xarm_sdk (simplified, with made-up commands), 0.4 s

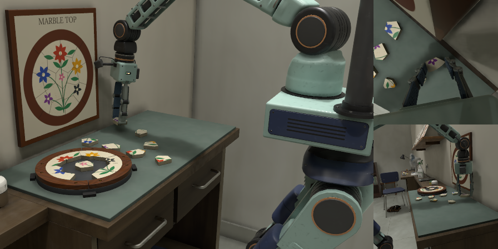R 662 -95 64, 7 8 -99, 80 -60 1, 56. Base. Camera -116 1009 468, 41 -86 -31, -90 -44 4
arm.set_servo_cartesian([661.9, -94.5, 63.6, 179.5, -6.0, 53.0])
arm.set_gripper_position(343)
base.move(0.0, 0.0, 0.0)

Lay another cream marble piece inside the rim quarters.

arm.set_servo_cartesian([661.9, -94.5, 71.6, 179.6, -6.0, 53.0])
arm.set_gripper_position(308)
